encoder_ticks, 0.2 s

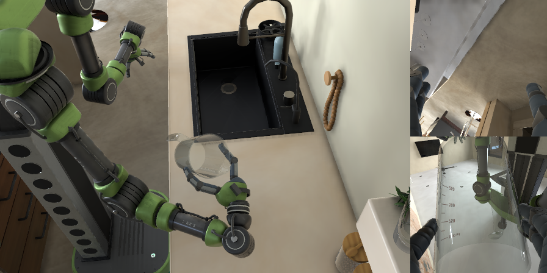R joints 29 18 79 -71 110 25, 448 -252 1122, -55 77 33, -82 -58 -2, 105, tips 0 -61 145, 12 59 147, -12 63 147. L joints 70 -9 109 -24 -107 -37, 168 581 809, 14 41 -90, -81 -48 -34, 126, tips 0 75 145, 12 -74 147, -12 -74 147. Torso joints 647. Camera 461 -887 1979, -1 64 -77, 100 -7 -7
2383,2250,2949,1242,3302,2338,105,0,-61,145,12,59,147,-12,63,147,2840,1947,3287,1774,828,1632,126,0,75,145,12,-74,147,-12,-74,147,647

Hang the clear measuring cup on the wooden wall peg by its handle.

2302,2271,2901,1371,3305,2409,90,0,-43,147,12,44,148,-12,46,149,2840,1947,3287,1775,829,1631,126,0,75,145,12,-74,147,-12,-74,147,647
